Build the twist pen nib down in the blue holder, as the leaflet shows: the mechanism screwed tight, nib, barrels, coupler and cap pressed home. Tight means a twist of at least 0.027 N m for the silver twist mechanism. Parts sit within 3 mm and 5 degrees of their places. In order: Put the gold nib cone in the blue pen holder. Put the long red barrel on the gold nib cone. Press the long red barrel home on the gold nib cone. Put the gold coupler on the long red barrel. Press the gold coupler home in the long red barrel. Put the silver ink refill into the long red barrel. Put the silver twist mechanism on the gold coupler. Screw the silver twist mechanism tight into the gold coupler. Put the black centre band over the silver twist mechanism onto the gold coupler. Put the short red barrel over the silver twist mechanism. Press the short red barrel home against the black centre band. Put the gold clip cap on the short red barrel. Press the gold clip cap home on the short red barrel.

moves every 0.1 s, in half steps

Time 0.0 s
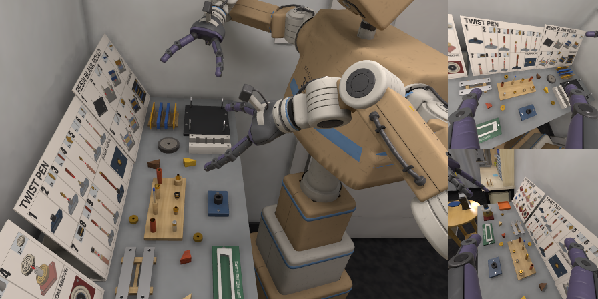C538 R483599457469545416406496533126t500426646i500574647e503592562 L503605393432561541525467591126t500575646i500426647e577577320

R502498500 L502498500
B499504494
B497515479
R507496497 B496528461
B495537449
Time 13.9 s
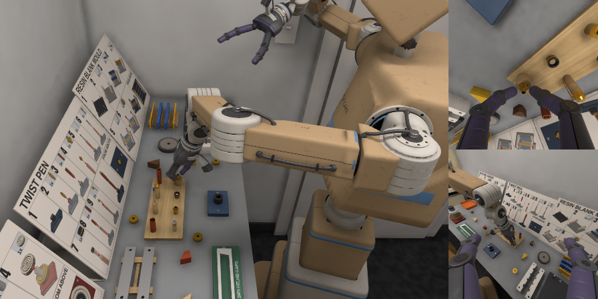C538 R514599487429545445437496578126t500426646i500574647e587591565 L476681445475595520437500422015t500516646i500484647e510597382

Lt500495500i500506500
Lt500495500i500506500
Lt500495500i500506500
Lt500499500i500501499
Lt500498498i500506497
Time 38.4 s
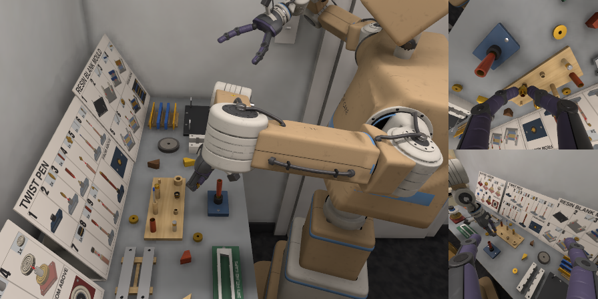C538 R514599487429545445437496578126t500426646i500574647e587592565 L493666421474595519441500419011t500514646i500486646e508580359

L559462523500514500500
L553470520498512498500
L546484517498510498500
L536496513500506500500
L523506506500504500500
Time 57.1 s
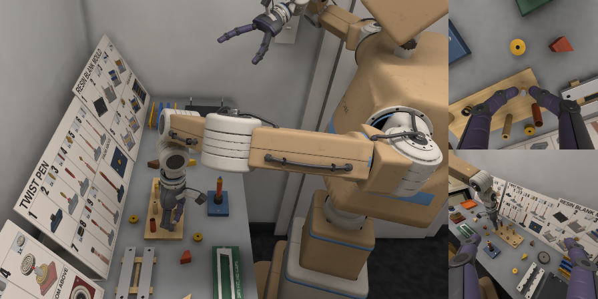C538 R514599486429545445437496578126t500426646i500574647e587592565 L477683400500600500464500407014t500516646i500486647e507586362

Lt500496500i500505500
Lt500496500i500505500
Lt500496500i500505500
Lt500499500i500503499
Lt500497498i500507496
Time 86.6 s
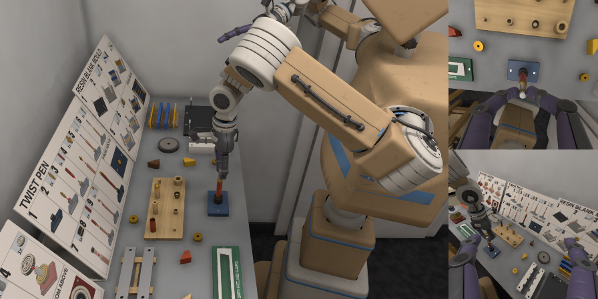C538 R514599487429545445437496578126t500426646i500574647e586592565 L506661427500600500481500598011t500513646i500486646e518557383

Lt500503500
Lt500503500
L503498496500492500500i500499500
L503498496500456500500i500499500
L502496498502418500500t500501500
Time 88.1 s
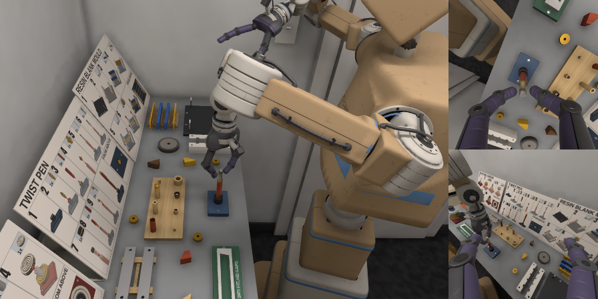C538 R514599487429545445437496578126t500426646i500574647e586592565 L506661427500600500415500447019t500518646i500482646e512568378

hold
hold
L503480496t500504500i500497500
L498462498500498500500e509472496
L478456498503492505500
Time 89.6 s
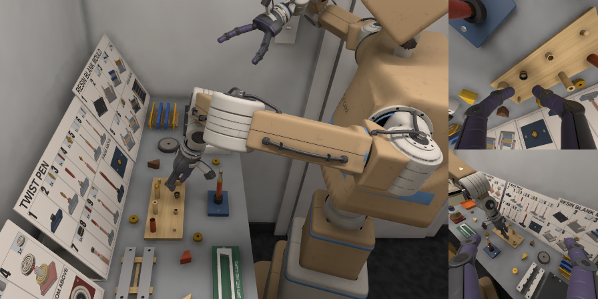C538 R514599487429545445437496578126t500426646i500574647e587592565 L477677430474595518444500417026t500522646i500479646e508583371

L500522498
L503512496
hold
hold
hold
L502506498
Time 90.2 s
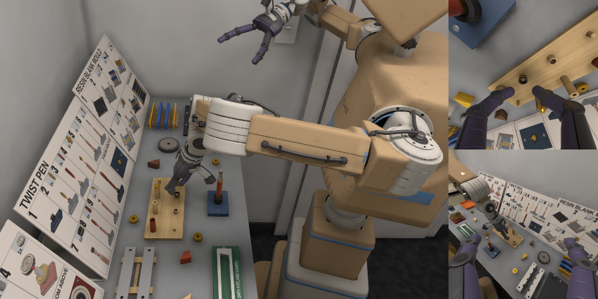C538 R514599487429545445437496578126t500426646i500574647e587592565 L476680430473594518445500417026t500522646i500479646e508585371

L502518498
L502524498
L502522498
L502518498
L500512498
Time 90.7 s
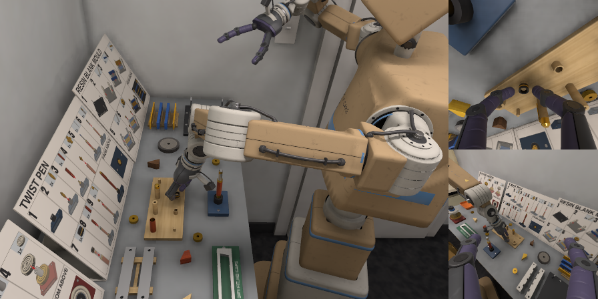C538 R514599487429545445437496578126t500426646i500574647e587592565 L476686430473594518445500417026t500522646i500479646e508589372

hold
L503500496
hold
Lt500495500i500504500
hold
Lt500495500i500504500
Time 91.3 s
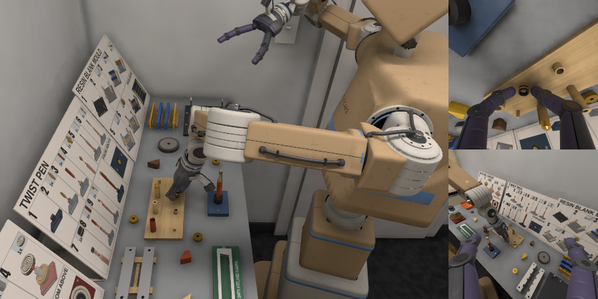C538 R514599487429545445437496578126t500426646i500574647e587592565 L476686430473594518445500417020t500518646i500482646e508590372

Lt500495500i500504500
Lt500495500i500504500
Lt500495500i500504500
Lt500498499i500502499
Lt500496498i500507497
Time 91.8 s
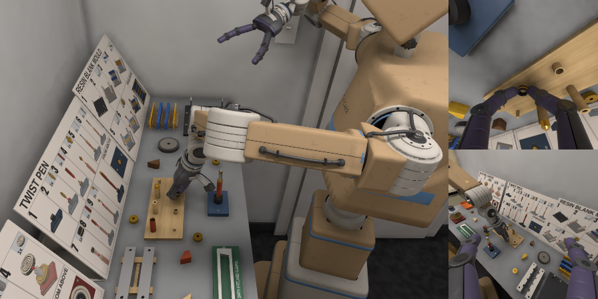C538 R514599487429545445437496578126t500426646i500574647e587592565 L476686430473594518445500417013t500514646i500484647e508590372

hold
Lt500495498
hold
hold
L503494496
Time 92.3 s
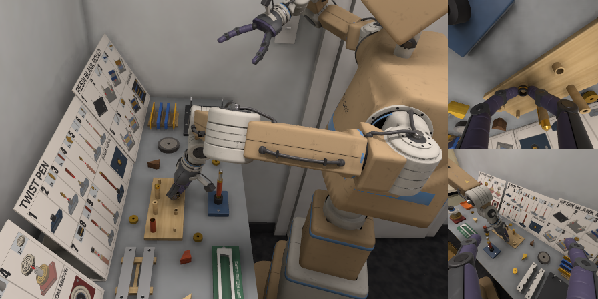C538 R514599487429545445437496578126t500426646i500574647e587592565 L476686430473594518445500417012t500514646i500485646e508590372

L503488496
L505472497
L509456498500502500500
L521438498500506500500
L536426492500508500500e505442487
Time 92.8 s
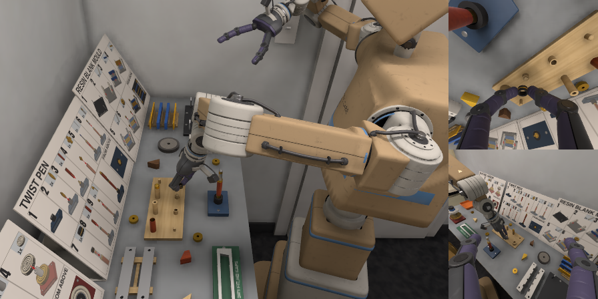C538 R514599487430545445437496578126t500426646i500574647e587592565 L480676430473594519442500418012t500514646i500485646e508584370

L552420491500508500500e507438483
L563418491500508500500
L567424490498510498500
L567434492498510498500
L565442492500508498500
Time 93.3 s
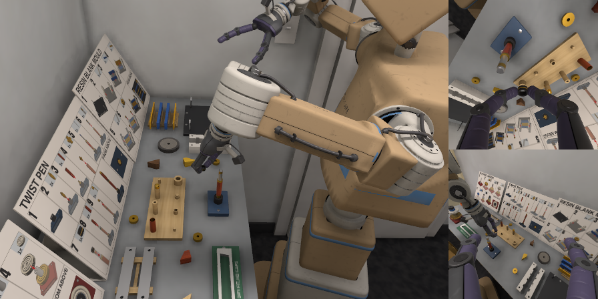C538 R514599487430545445437496578126t500426646i500574647e587592565 L496656428474594521436500423012t500514646i500485646e510569365

L560454493500506498500
L550470493498504498500
L542482493498504500500
L527498495
L513510498e501502508
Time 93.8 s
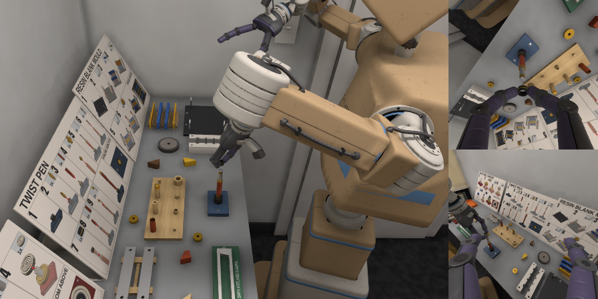C538 R514599487429545445437496578126t500426646i500574647e587592565 L506652427475594522433500425012t500514646i500485646e512563364

L504512499
L503506496
hold
hold
hold
L500504498
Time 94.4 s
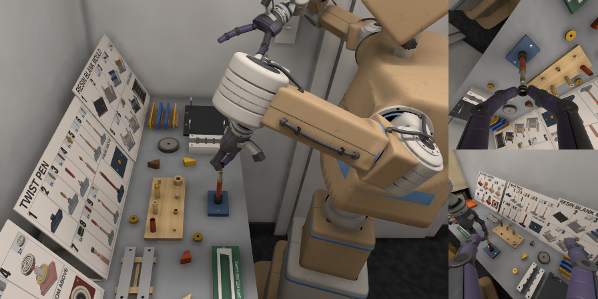C538 R514599487429545445437496578126t500426646i500574647e587592565 L506654427475594522433500425012t500514646i500485646e512564365

L500510498
L500510498
L501508496
L503506496
L503504496
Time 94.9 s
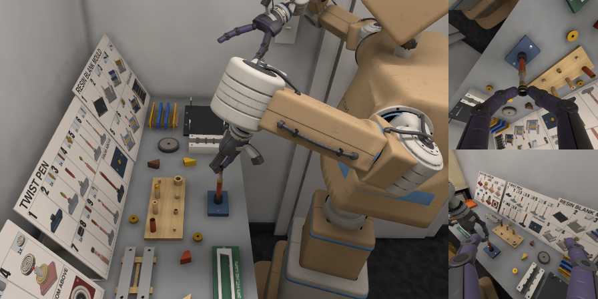C538 R514599487429545445437496578126t500426646i500574647e587592565 L506656427475595522433500425012t500514646i500485646e511566366

L503506496
L502512498
L502518498
L503522496
L503520496
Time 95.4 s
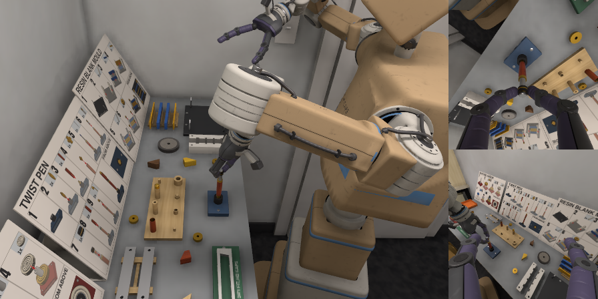C538 R514599487429545445437496578126t500426646i500574647e587592565 L506661427476595521433500425012t500514646i500485646e510569366

L502518498
L502514498
L501510496
L501508496
L502506498
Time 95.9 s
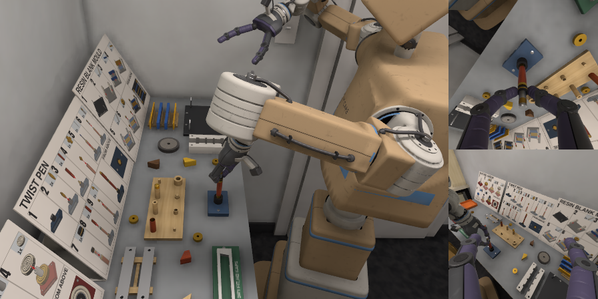C538 R514599487429545445437496578126t500426646i500574647e587592565 L506665427475595522433500425012t500514646i500485646e509572367

L502502498
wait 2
Lt500498499i500503499
Lt500499500i500501500
L503496496t500502500i500498500
Lt500504500i500496500
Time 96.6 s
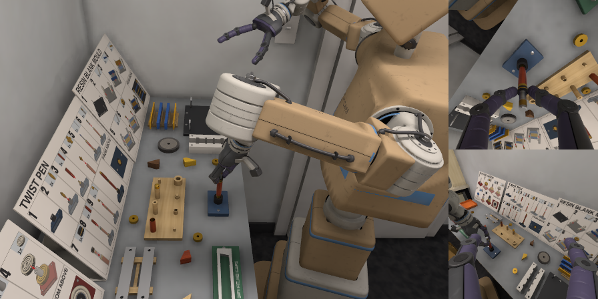C538 R514599487429545445437496578126t500426646i500574647e587592565 L506665427475595522433500425015t500515646i500483646e509573367

Lt500504500i500496500
Lt500504500i500498500
Li500499500
hold
L500488498t500501500i500499500
L500472498t500501500
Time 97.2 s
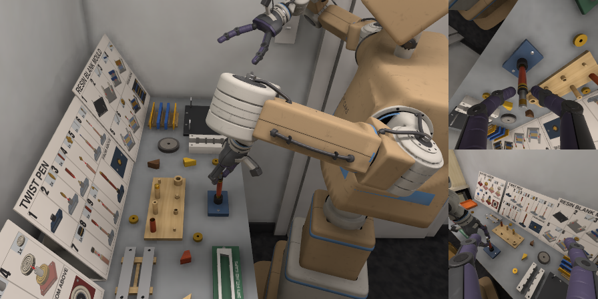C538 R514599487429545445437496578126t500426646i500574647e587592565 L506665427475594522433500425023t500520646i500481646e509572367

L501452496
L497434493
L477440482500494500500e512462470
L446468462502484500500e506482456
L424498447502478502500
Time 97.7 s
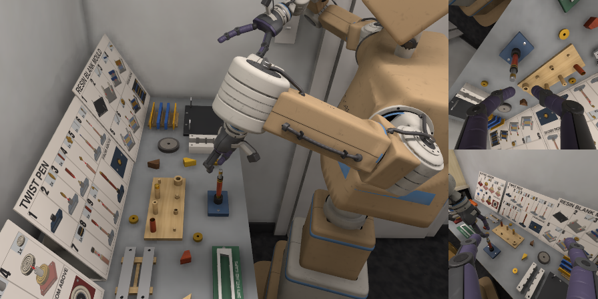C538 R514599487429545445437496578126t500426646i500574647e587592565 L500652423474594521437500422024t500521646i500480646e512564360

L417518442502478502500
L419530444502478502500
L422536447501478504500
L426540448501478504500
L433538453501480504500
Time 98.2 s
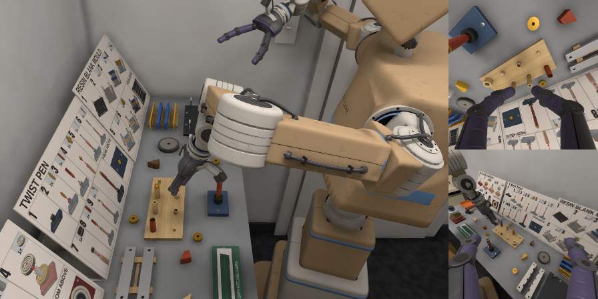C538 R514599486429545446437496578126t500426646i500574647e587592565 L478661409469594516455500411024t500521646i500480646e510572349

L441538457501482504500
L450538464501482504500
L461536470502486502500
L471532480502490502500
L482526487500494502500e497516508
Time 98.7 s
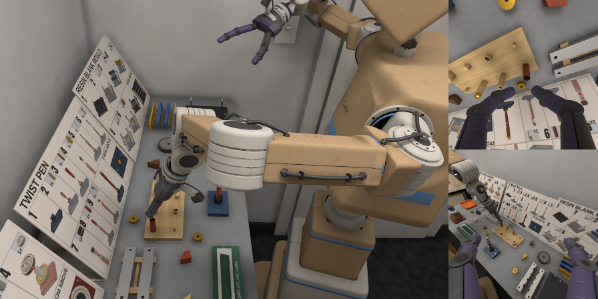C538 R514599486429545446437496578126t500426646i500574647e587592565 L465671400465593512467501405024t500521646i500480646e509581347

L493520493500496502500e496512511
L501510496e499506504
L502504498
hold
hold
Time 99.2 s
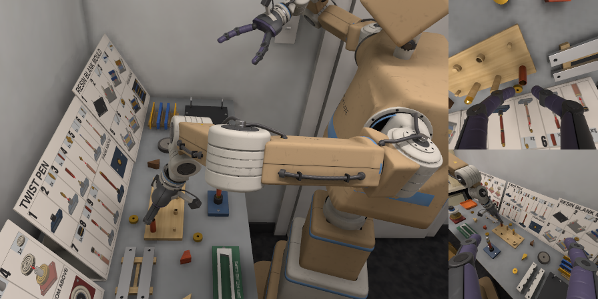C538 R514599486429545446437496578126t500426646i500574647e586592565 L464675399464593512469500405024t500521646i500480646e509582348

hold
L502506498
L504518499
L504524499
L502522498
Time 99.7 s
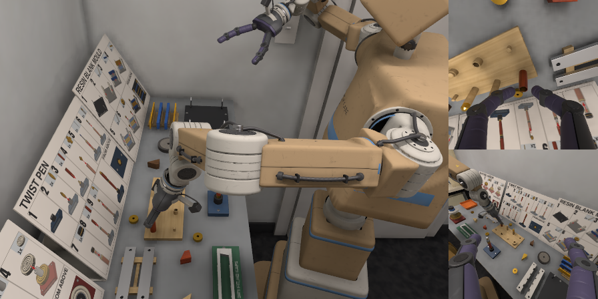C538 R514599486429545446437496578126t500426646i500574647e586592565 L464679399464593512469500405024t500521646i500480646e508584348

L502516498
L502512498
L502506498
hold
hold
Lt500495500i500505500
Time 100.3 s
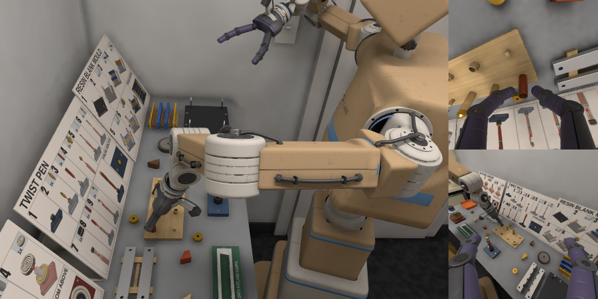C538 R514599486429545445437496578126t500426646i500574647e586592565 L464681399464593512469500405024t500521646i500480646e508586349

hold
Lt500495500
Lt500495500i500505500
Lt500495500i500505500
Lt500497500i500502500
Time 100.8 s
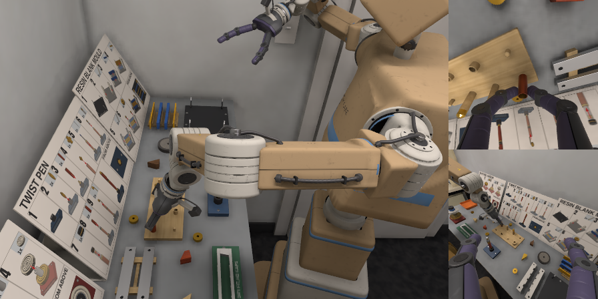C538 R514599486429545445437496578126t500426646i500574647e586592565 L464681399464593512469500405012t500514647i500486647e508586349

Lt500497498i500505498
Lt500496498i500507497
Lt500495498i500508497
hold
hold
L502494498
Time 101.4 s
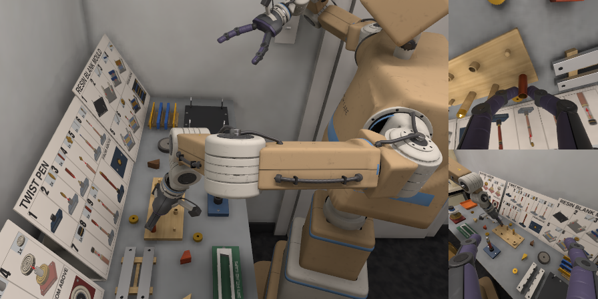C538 R514599486429545445437496578126t500426646i500574647e586592565 L464681399464593512469500405010t500513646i500486647e508586349

L502490498
L502480498
L504466501500502500500
L519450510500506500500
L533442518500510500500
